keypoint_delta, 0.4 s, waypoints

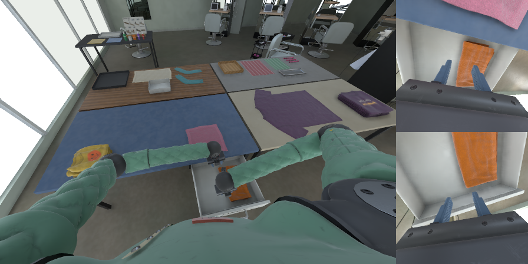R 167 830 224, 21 98 5, 96 -21 21, 48. L 128 829 403, 21 98 4, 96 -21 21, 48. Base. Head -12 50. Camera 1671, 0 77 64, 100 0 0

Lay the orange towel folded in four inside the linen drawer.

R522550503506502501516492503 L521550503514493503504501501 B500500500
